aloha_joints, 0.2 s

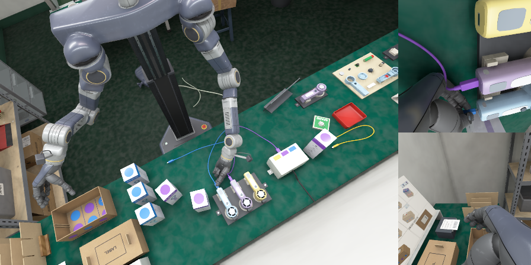R joints 94 38 -60 118 11 -84 90, 426 -519 392, 71 -2 -71, -3 -100 0, 93, tips 15 -7 124, 21 101 125, 3 100 125, -13 101 122, -27 98 106. L joints 36 25 -71 53 76 -32 113, 549 44 39, 60 -79 -11, 9 -7 99, 0, tips 15 -37 124, 17 -54 125, 5 -40 111, -10 -41 57, -21 -40 52. Torso joints 746. Base. Camera 766 -14 1111, -44 7 -90, 39 91 -12
[0.635, 0.439, -1.241, 0.919, 1.318, -0.564, 1.976, 0.00, 0.015, -0.037, 0.124, 0.017, -0.054, 0.125, 0.005, -0.040, 0.111, -0.010, -0.041, 0.057, -0.021, -0.040, 0.052, 1.632, 0.671, -1.056, 2.067, 0.196, -1.464, 1.572, 0.97, 0.015, -0.007, 0.124, 0.021, 0.101, 0.125, 0.003, 0.100, 0.125, -0.013, 0.101, 0.122, -0.027, 0.098, 0.106, 0.746, 0.000, 0.000, 0.000]

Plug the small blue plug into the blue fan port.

[0.621, 0.450, -1.231, 0.907, 1.330, -0.558, 1.978, 0.00, 0.017, -0.053, 0.118, 0.019, -0.038, 0.118, 0.005, -0.044, 0.115, -0.010, -0.041, 0.058, -0.021, -0.040, 0.052, 1.629, 0.672, -1.056, 2.065, 0.194, -1.464, 1.574, 0.97, 0.015, -0.007, 0.124, 0.021, 0.101, 0.125, 0.004, 0.101, 0.125, -0.012, 0.101, 0.122, -0.028, 0.101, 0.104, 0.746, 0.000, 0.000, 0.000]
